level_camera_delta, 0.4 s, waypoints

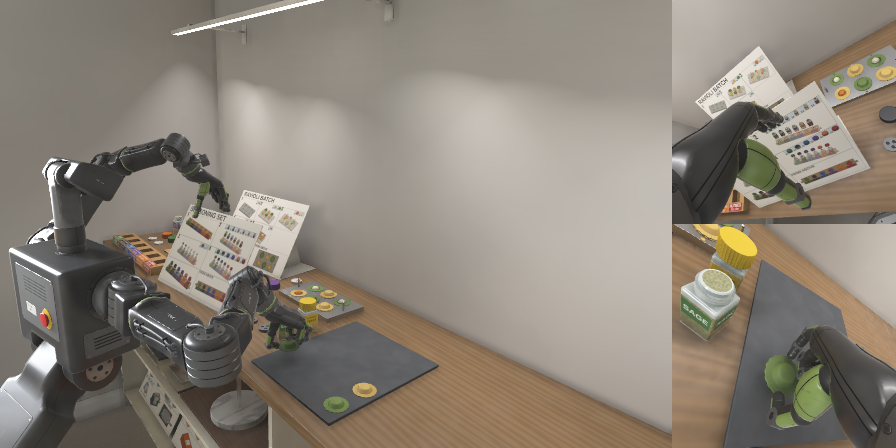R -104 606 1075, 1 100 0, 93 -1 37, 30, tips 16 16 108, 16 78 109, 6 44 65, -10 41 58, -21 40 53. L -368 327 1380, 0 100 0, -60 0 -80, 96, tips 15 12 123, 21 -106 124, 4 -106 125, -13 -107 122, -28 -104 102. Base. Camera 645, 1 25 97, 100 -3 0

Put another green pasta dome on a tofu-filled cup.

R527439563500503500485t501504500i501496499m500501500r499501499l500501499 L501500501500500500500 B500500500
